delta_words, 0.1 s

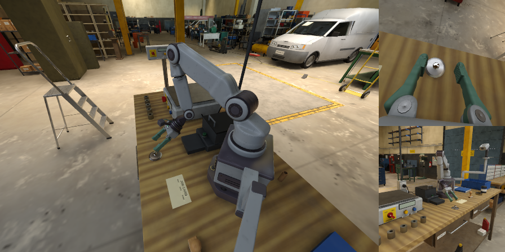R -161 474 465, -73 64 -23, -31 -1 95, 60. Camera 559, 0 62 78, 100 0 0

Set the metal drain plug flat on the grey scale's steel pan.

R left 6 down 22 near 7
